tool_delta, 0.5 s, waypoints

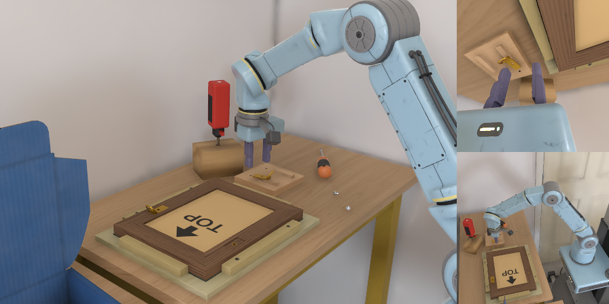R 59 473 1153, 0 100 1, -79 1 -61, 38. Camera 543, 1 37 93, 100 -2 0

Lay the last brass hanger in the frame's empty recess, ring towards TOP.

R502453517500500448500
